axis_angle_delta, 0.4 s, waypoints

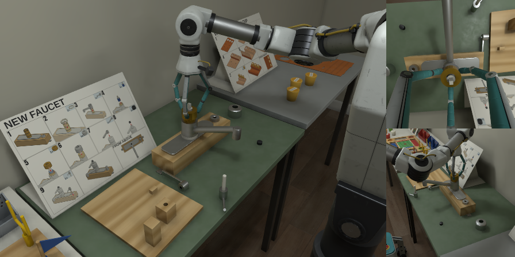R 583 -177 166, 0 2 -100, 55 84 2, 45, tips 0 -29 198, 26 15 198, -25 15 198. Base. Camera -18 521 718, 53 -64 -56, -77 -64 0

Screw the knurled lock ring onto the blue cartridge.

position: -0.1 0.0 -0.1; rotation: -0.02 0.04 1.00 5.8; gripper: 3.2; thumb: 0.0 0.2 0.0; index: -0.4 -0.2 -0.1; middle: 0.4 -0.2 -0.1
base: 0.0 0.0 0.0
